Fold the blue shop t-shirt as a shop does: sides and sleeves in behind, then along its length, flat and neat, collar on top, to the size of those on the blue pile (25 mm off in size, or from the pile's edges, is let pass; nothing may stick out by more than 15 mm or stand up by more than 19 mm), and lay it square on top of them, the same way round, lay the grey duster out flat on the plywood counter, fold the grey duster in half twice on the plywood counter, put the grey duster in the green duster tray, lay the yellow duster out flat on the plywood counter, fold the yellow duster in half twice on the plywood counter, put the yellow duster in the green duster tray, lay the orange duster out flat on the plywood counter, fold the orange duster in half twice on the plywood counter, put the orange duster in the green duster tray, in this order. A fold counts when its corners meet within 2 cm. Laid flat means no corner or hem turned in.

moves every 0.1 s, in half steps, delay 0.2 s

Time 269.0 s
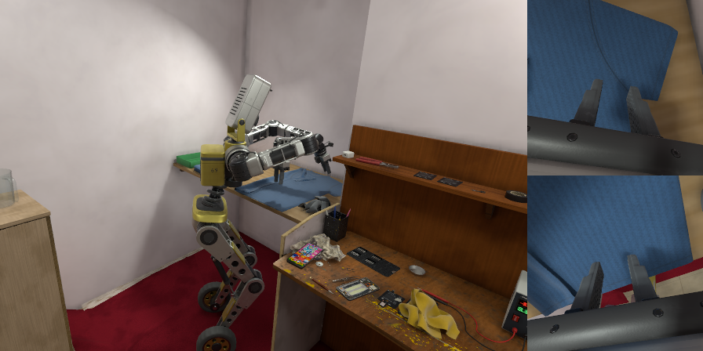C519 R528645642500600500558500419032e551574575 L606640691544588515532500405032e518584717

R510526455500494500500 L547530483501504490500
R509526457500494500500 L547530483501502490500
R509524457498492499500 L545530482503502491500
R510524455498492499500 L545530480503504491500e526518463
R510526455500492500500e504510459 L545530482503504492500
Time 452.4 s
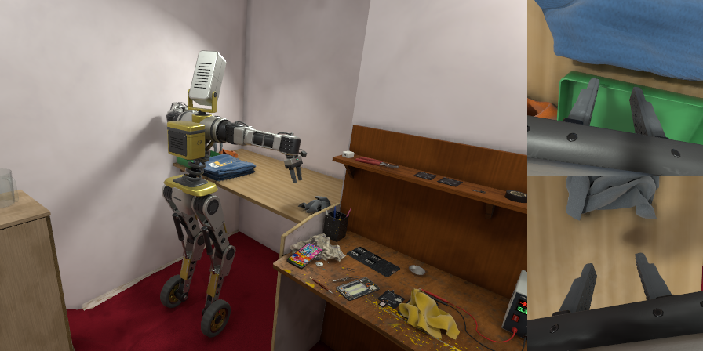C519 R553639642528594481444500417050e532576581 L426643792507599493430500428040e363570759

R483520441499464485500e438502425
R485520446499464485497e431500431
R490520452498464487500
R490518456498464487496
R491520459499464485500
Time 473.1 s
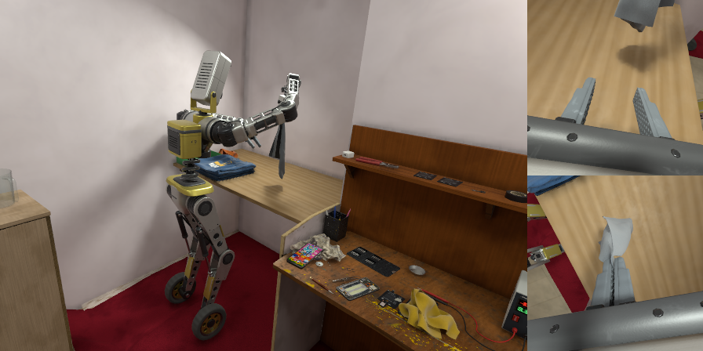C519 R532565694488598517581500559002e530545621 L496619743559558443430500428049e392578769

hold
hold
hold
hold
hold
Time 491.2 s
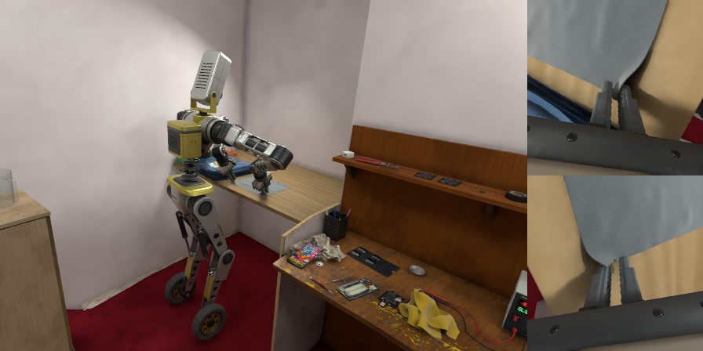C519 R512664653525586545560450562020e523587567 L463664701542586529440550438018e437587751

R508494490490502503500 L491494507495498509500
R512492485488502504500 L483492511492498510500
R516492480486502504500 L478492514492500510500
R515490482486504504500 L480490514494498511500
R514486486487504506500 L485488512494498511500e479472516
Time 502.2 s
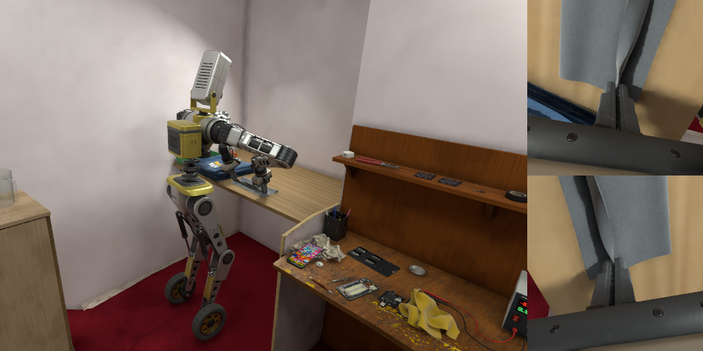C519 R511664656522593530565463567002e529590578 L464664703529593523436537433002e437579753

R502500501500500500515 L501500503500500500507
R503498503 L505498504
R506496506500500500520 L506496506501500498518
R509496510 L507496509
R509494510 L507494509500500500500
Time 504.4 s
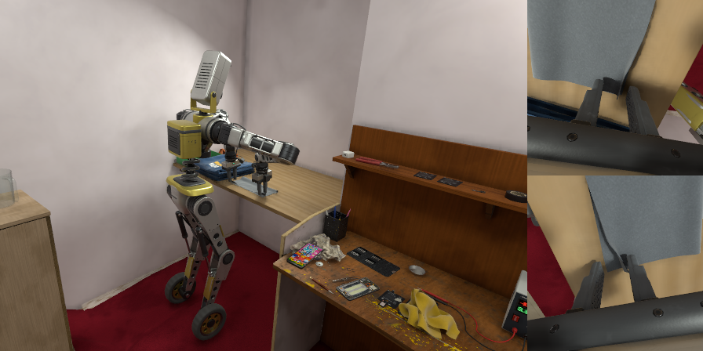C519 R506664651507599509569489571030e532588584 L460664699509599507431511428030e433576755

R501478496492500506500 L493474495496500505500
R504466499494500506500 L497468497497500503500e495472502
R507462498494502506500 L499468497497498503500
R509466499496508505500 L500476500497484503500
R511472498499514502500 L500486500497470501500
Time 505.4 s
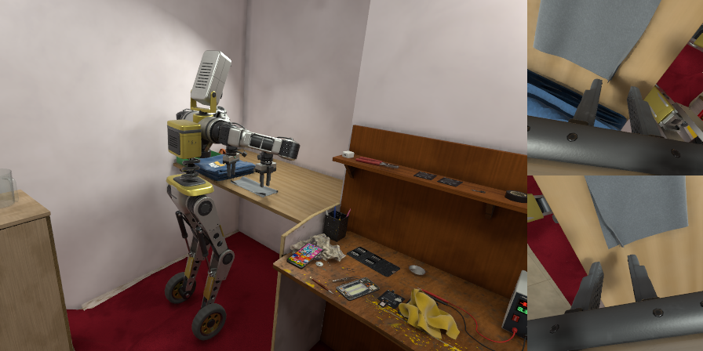C519 R510651649500600500578500562033e532582582 L459655697502600502454502411033e430572757

R532478494500516500500 L505496504497462501500
R536478496500516500500 L506496506500462500500e494500504
R538478494500516500500 L506496508500464500503e494494504
R542480494498516499503 L506496508498464499500
R547480493498516499500 L508496507498462499500
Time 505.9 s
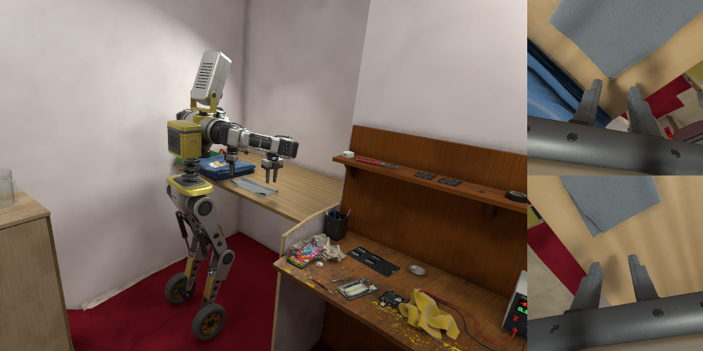C519 R518645647500600500587500549033e530579577 L460654699501600501489501401033e429573758

R551482495500518500500 L508496507498462499500
R553482493500518500500 L509496510498464499500
R556482492500516500500 L509498512497464501500
R558484491500516500500 L511500512497462501503
R562486492500516500500 L512498513498462499500
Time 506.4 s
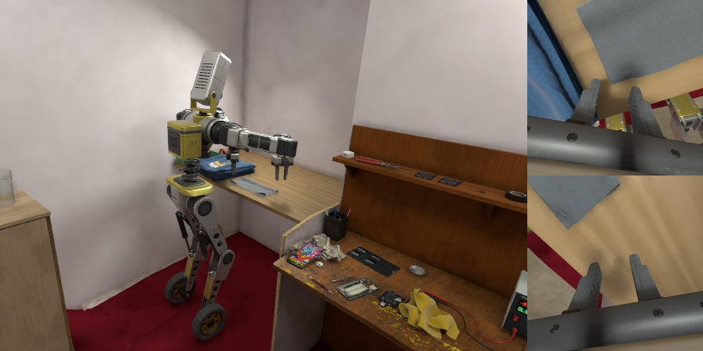C519 R532639645500600500594500534036e528578574 L462653701502600499524499403036e426574760

R565488491500516500503 L512498515498462499500
R567490492501516498500 L512500515498462499500
R571490491501518498500e506492508 L514500515500464500500e496498505
R575492491500518500500e508490513 L516500516500464500500e497496501
R571494491500514500500 L516500516498466499500
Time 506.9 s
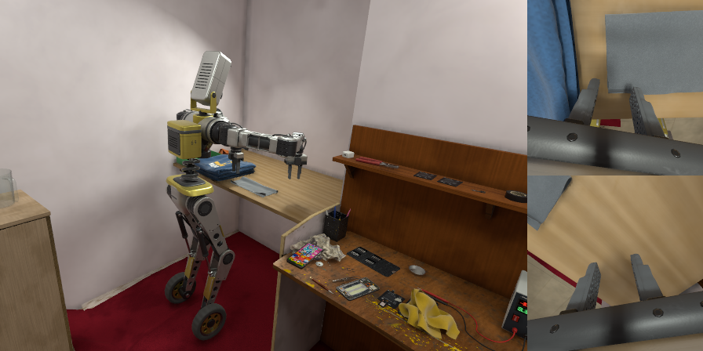C519 R549636643500600500598500519039e528577574 L465652705502600498557497418039e423576761

R544496495499508497500 L509500510498478499500
hold
hold
R500500500500500500500
hold
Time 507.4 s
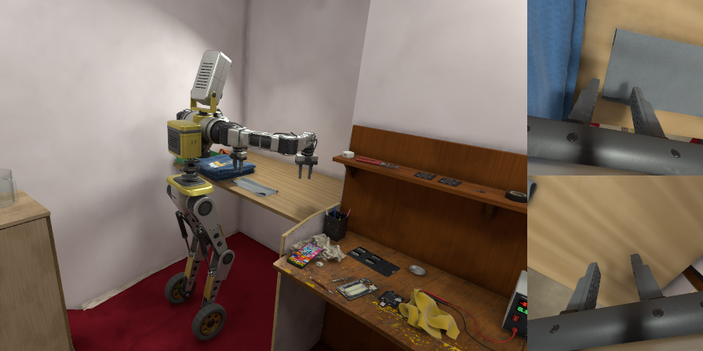C519 R561635641500600500599500511039e530575577 L468652707503600498572496431039e422576762

hold
R460516516502508501495 L498502499502500501495
R424532530503516499489 L497504497502500501489
R412538533503520499500 L495506496503500499500
R417536532502520501495 L497508497503500499495
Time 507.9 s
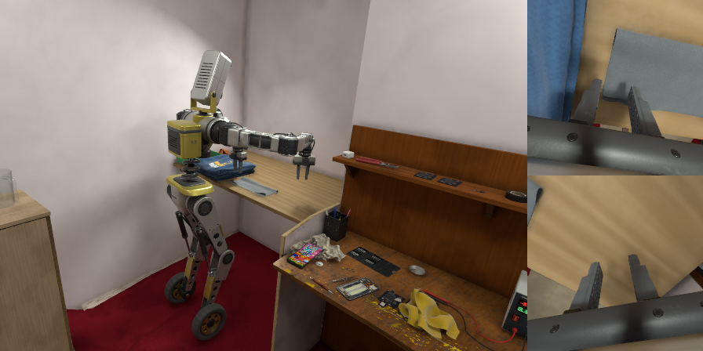C519 R556637644500600501600500507028e530576576 L468653707503600498572497431028e423576761

R422534530504520501500 L498508495503500499500
R426534529504520499494 L498508495503500499494
R430532524503520499500 L495510496
R437530522502520501494e509508522 L497510497503500499494
R444530520504520501500 L497512497504500499500
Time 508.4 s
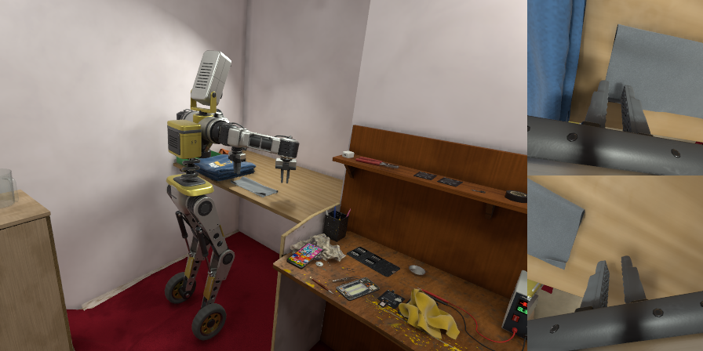C519 R534647652502600503599499488017e531579579 L467655706504600501572498431017e424577761

R449530518504520501496 L497512497504500499497
R455528514502520501500 L498512495
R462526512503520499495 L498510495503500499493
R468526506504520499500 L497512497
R475526504504518501500 L497512497503500499500
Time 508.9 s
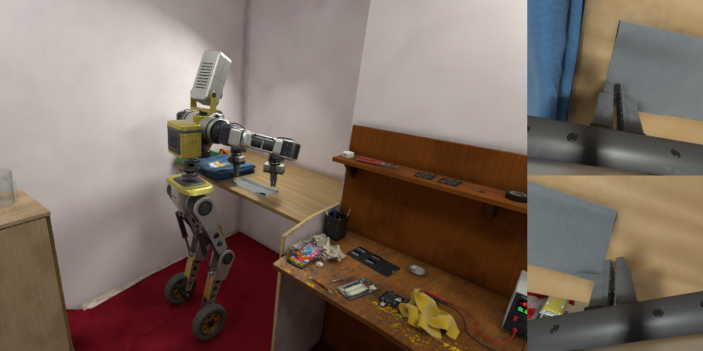C519 R520654657502600505595499469000e533583585 L466658705504600503572499431000e426579760

R482526502502510501500 L497514497
R487526500 L497518497
R489524500 L497520497
R490522499 L497520497
R492518497 L497516497
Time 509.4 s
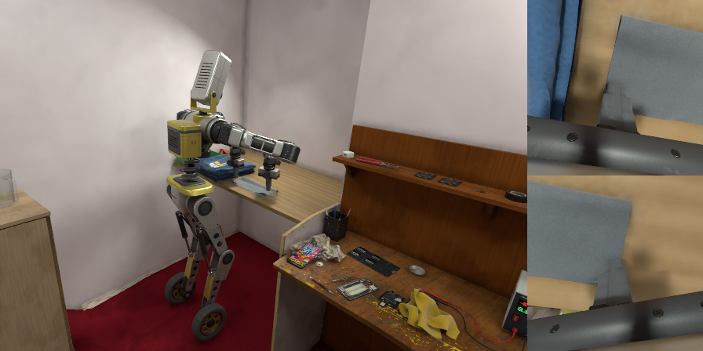C519 R515662658503600507591500459000e533587587 L465662704505600505572500431000e427581759

R492514497 L495512496
R492508493 L494508494
R489504490 L493504491
R488502487 L491500490e508494496
R486500485 L489500490e508494496
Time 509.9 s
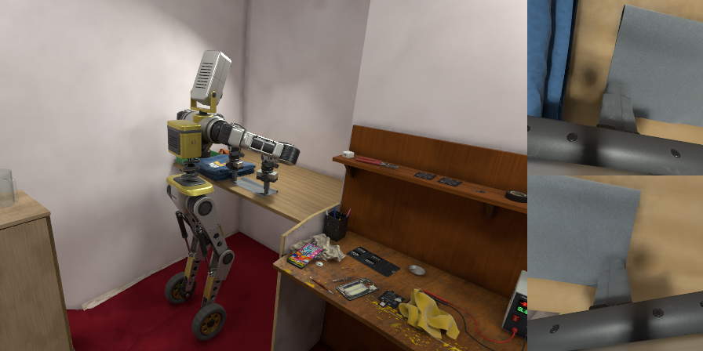C519 R512665657503600507591500460000e533589588 L464665703505600505572500431000e427584758

R486500485 L489500488e503506497
R486502485 L489502488e503508497
R488502487 L491502490
R491502490 L492502493
R496504494e500496500 L495504496
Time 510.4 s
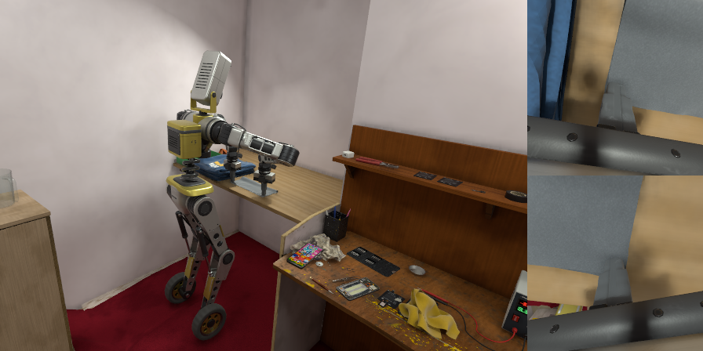C519 R509666653503600507591500460000e532590585 L461666700505600505572500431000e429584758

R497506497e501496503 L497506497
R498508499 L499506497
R498508499 L499506497
R499504497
L500502500
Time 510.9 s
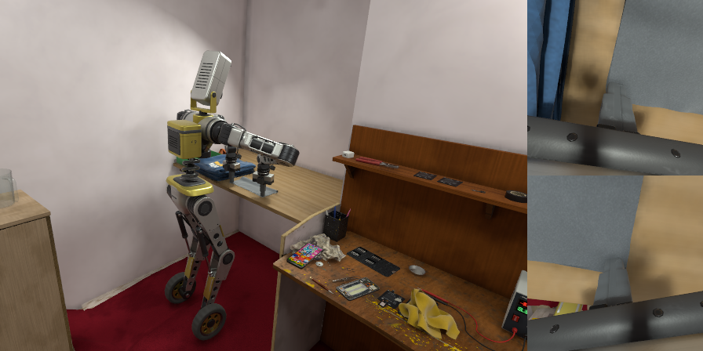C519 R507667652503600507591500460000e532589585 L460667699505600505572500431000e429585757

R503498499 L501498503
R504492499 L501492503
R510480501 L505482504
R516468502 L506474506
R521460501 L508466507
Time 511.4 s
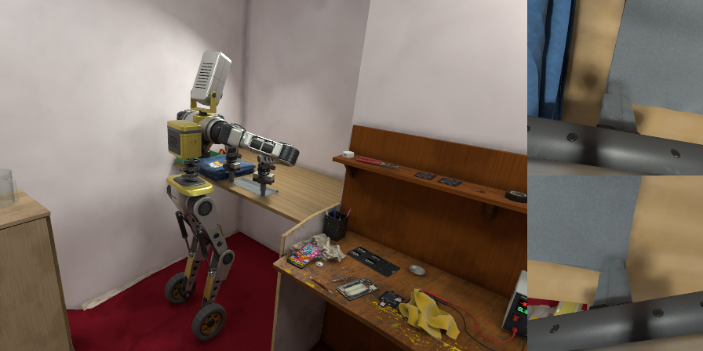C519 R508666651503600507591500460000e532589584 L460666699505600505572500431000e429585757

R521458501 L508464507
R514472503 L504476506
hold
R502500501
hold
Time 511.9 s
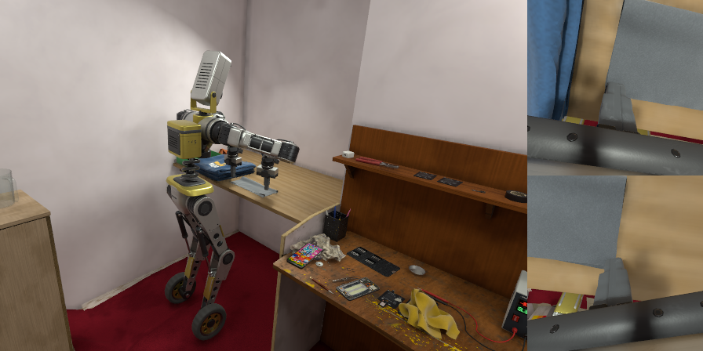C519 R512657652503600507591500460000e531585581 L462658701505600505572500431000e428580759

R503498499 L501500503500500500510
R521490495 L509502510497500501500
R541482491497500501500 L519502519496500501509
R550478490 L520504522494500500500
R550476490 L518506521494500500510
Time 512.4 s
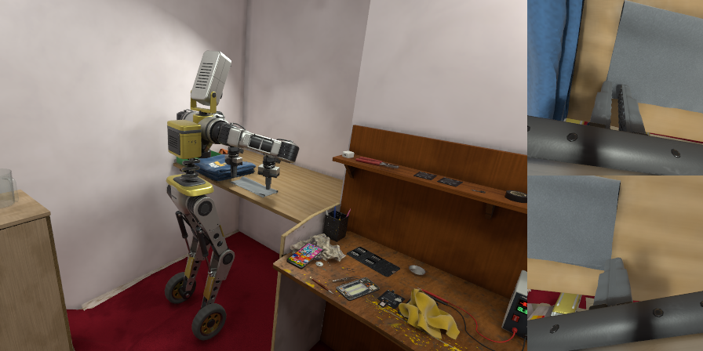C519 R516656651503600506591500460000e531584580 L463659702505600504572499431020e427580759

R548476490498500499500 L515508518496502501500
R550478490 L514508515496500501510
R550478490497500501500 L511510512494500500500e492498504
R550478490 L506512506494500500500
R550478490497500501500 L505514504
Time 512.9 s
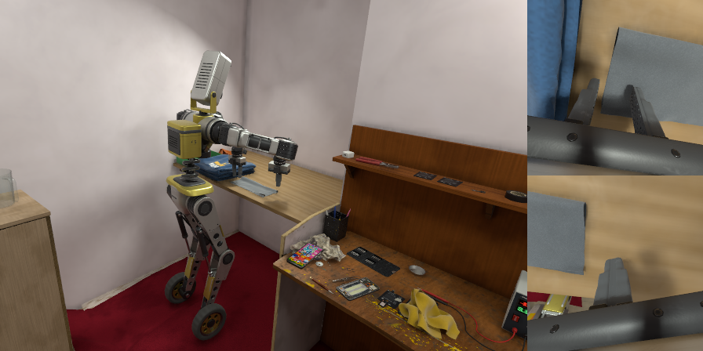C519 R529649648502600505591500460000e529581575 L468660707504600499572496431039e423581761

R550478490 L501518503499500502500
R548476490 L501522503
R548476490498500499500 L502520501
R550478490496500501500 L500516500
R550478490e504488506 L500512500
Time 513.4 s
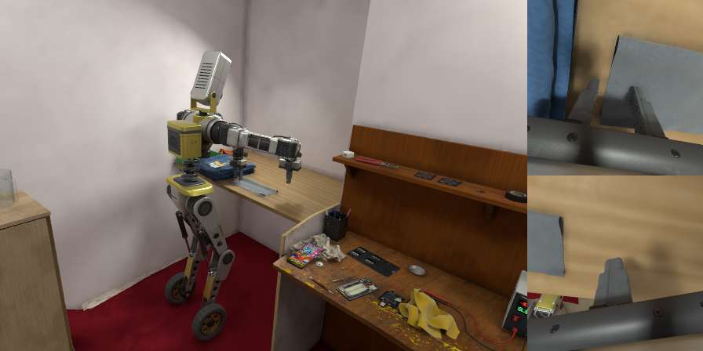C519 R543643645501600503591500460000e528579573 L468665708503600496572495431039e423582761

R550478490 L500508500
R550478490498502499500 L500506500
R550478490497500501500
R546478491
R527486495
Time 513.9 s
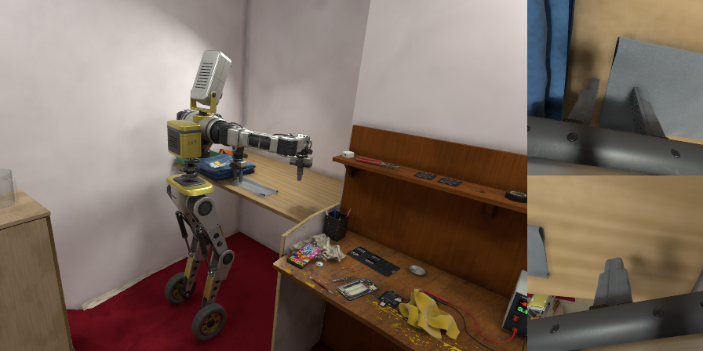C519 R556637642500600501591500459000e529577575 L469667708504600497572495431039e424584760

hold
R502500501
hold
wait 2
L500504500498500499493
L503504499
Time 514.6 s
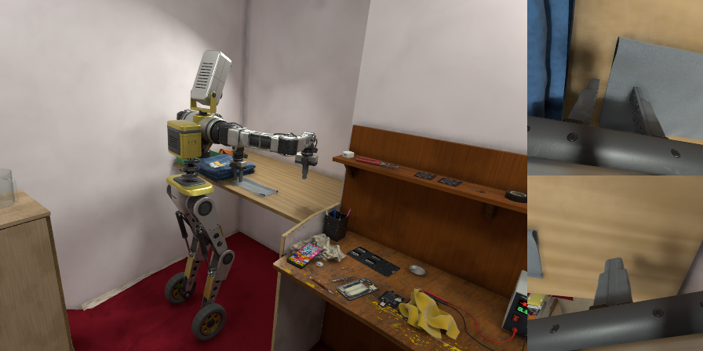C519 R561635641500600500592500460000e530576576 L469667708503600497572495431039e424584760

L506504496498500499491
L506504494
L506504494500500500493
L506504494
L505504493500500500494
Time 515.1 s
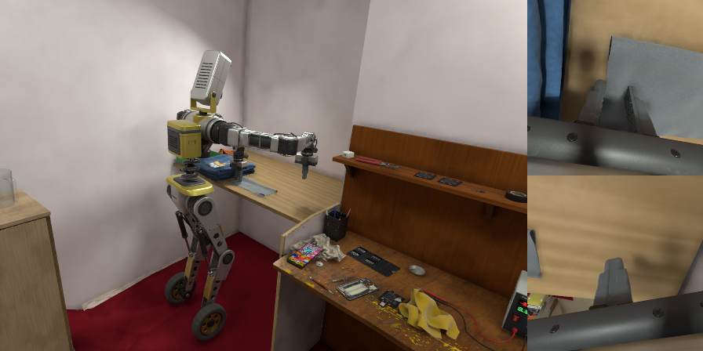C519 R561635641500600500592500460000e530576576 L470667707504600496572495431019e424584760

L505504493
L505504493500500500495
L506504494
L506504496
hold
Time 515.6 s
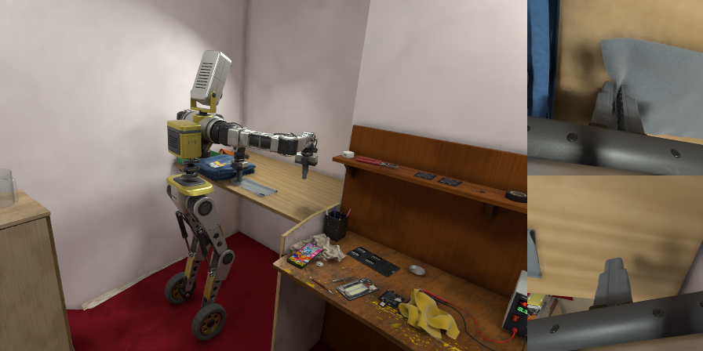C519 R561635641500600500592500460000e530576576 L471667706504600497572495431008e426585759

L501504498
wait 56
L501498498
L501490498
L503484497
L504480495502500501500
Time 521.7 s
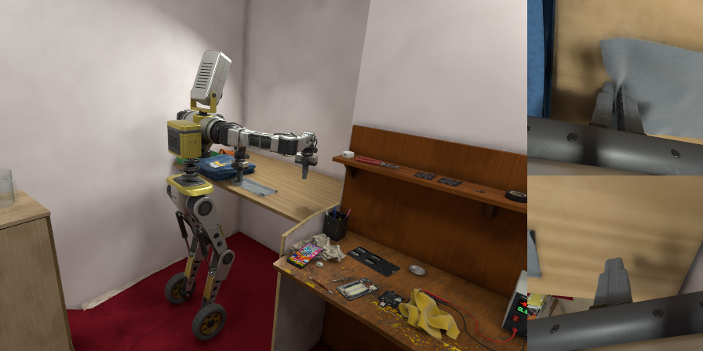C519 R561635641500600500592500460000e530576576 L472667705504600497572495431008e427585759

L507476492
L510476491501500503500
L515476488501500503500
L519476483501500503500
L523474478
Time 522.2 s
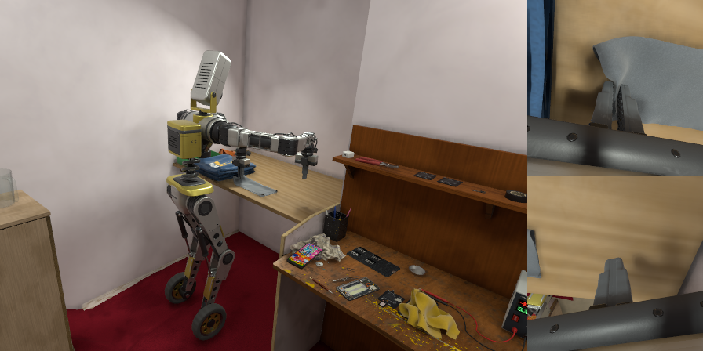C519 R561635641500600500592500460000e530576576 L473661703502600498572497431008e429582758

L526474475501500503500
L529476472503500503500e539482474
L532478469
L537480467502500501500
L541482463502500501500
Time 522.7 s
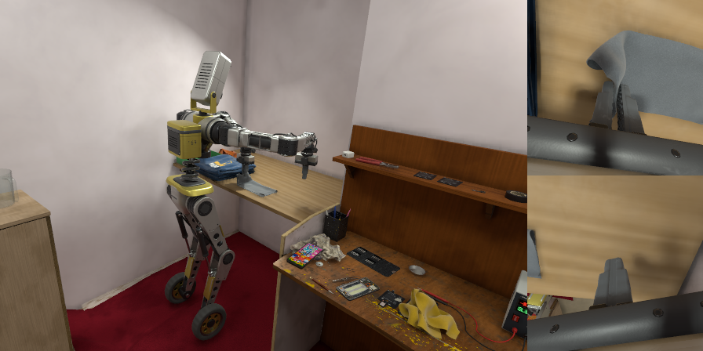C519 R561635641500600500592500460000e530576576 L480654697500600499572499430008e437579753

L542488460
L543490458502500501500
L543494458501500503500
L542498460503500503500
L542502460
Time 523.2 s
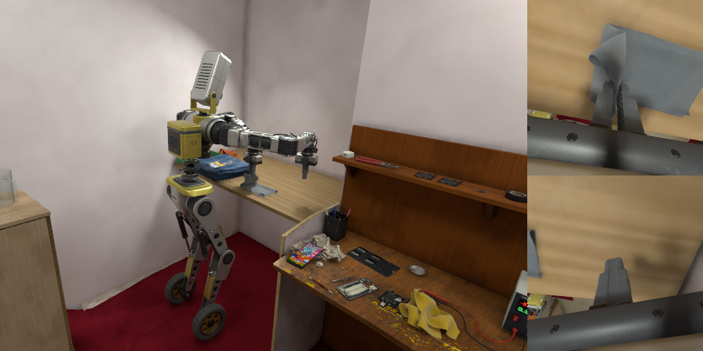C519 R561635641500600500592500460000e530576576 L491650686499600501572502430008e448578742

L539506461502500501500e534506446
L538510465502500501500e528504451
L535512468502500501500
L532516471
L528516474502500501500
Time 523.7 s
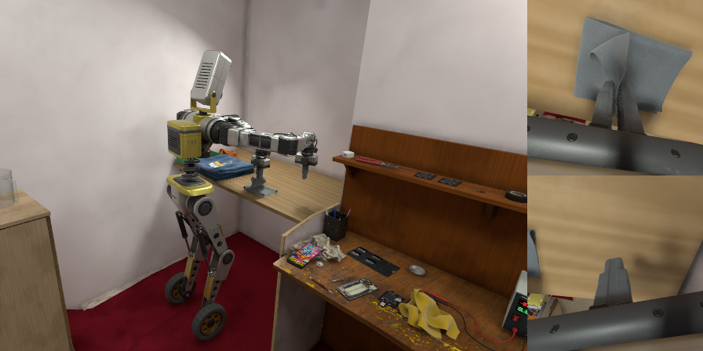C519 R561635641500600500592500460000e530576576 L502652675497600503572505431008e457580728

L523520478
L519520481502500501500
L515522486501500503500
L512522489
L507520492502500501500
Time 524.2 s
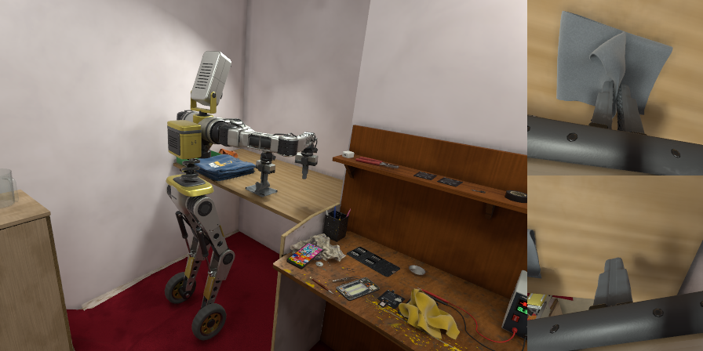C519 R561635641500600500592500460000e530576576 L508657669495600505572507431008e461584717

L506518496
L503518497
L503516499
L501510498
L500502500
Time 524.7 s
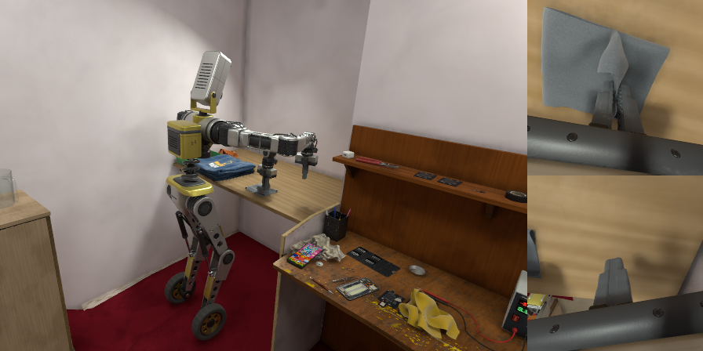C519 R561635641500600500592500460000e530576576 L510662667494600506572508431008e462588712

hold
hold
L503502497498500499500
L506502496495500496504
L501502498496500494500
L494500504497500497511
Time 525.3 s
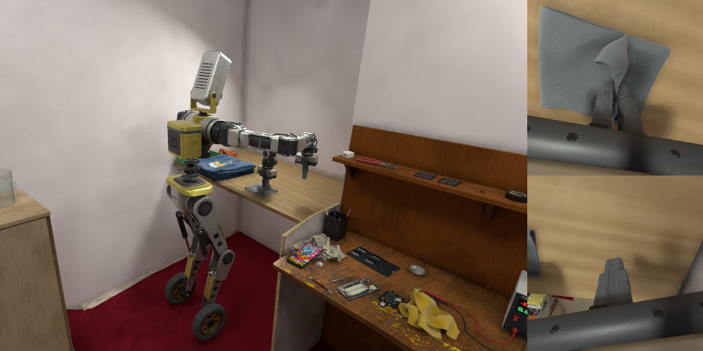C519 R561635641500600500592500460000e530576576 L510663667495600505572508431008e462589711

L491500507497500497500
L490500509497500497512
L492500510497500497500
L494500506495500496500e496492518
L501500498494500494500
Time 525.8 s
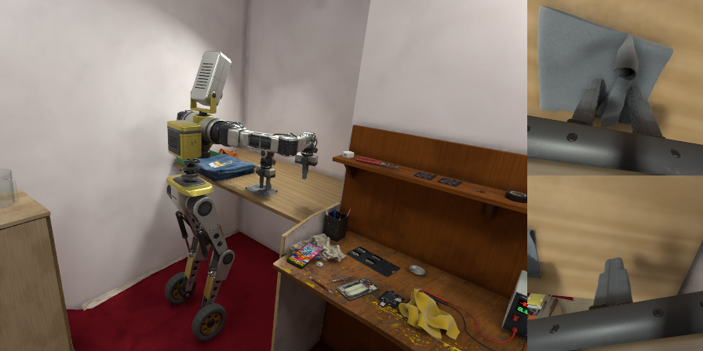C519 R561635641500600500592500460000e530576576 L509663668498600502572502431035e461589716

L507498492493500491500
L513498488491500490500
L515500486491500490500
L516500484494500494500
L516500484497500497500
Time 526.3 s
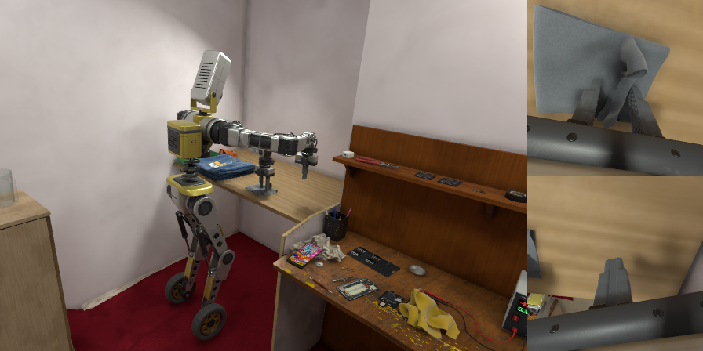C519 R561635641500600500591500460000e530576576 L510663667505600495572493431035e459588720

L516500484497500497500
L516500484497500497500
L516500484497500497500
L516502484497500497500
L515502486
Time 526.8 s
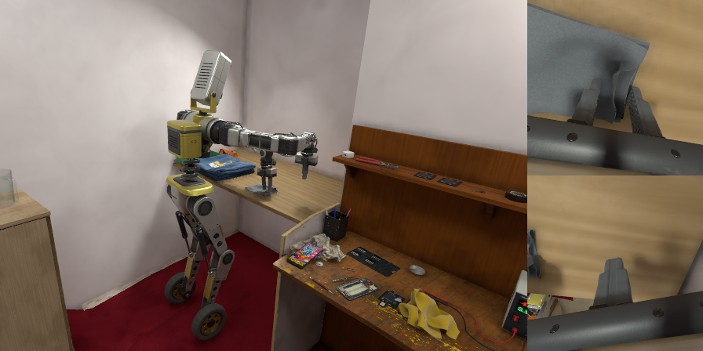C519 R561635641500600500592500460000e530576576 L514663663509599491571487431035e460589718

L514500490499500497500
L510500489497500497500
L507502492497500497500
L506506496
L503508497
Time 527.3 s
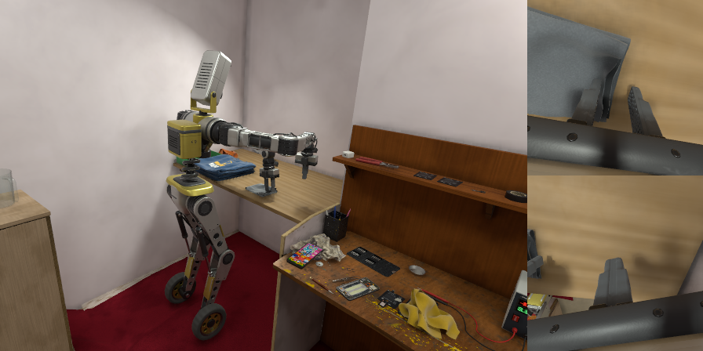C519 R561635641500600500592500460000e530576576 L518663660512599489571484431035e461591714

L503510497
L503510499
hold
L500500500
L497492501
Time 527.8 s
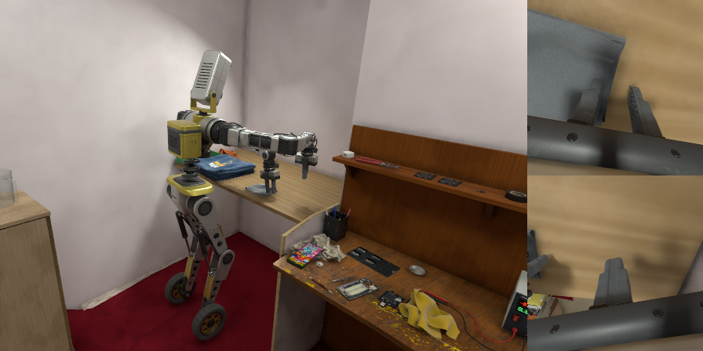C519 R561635641500600500592500460000e530576576 L519665659512599488571483432035e461592712

L495482502
L493470508
L490462511e498472525
L487464512e498472525
L485468514500500500503
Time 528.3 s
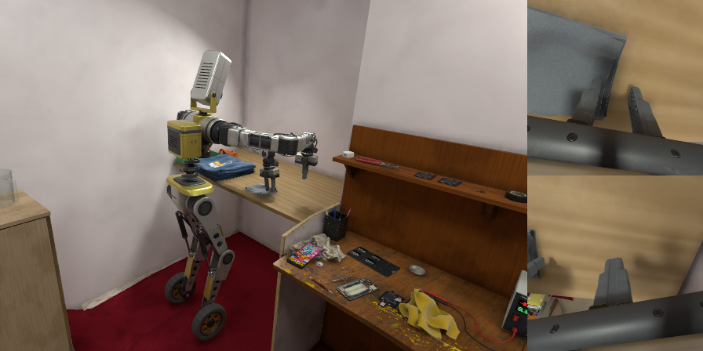C519 R561635641500600500592500460000e530576576 L518661659512599488571483432035e461590715

L481476517501500503500
L477482522503500503500
L471486528503500503500
L465488534502500505503
L461488539504500506500
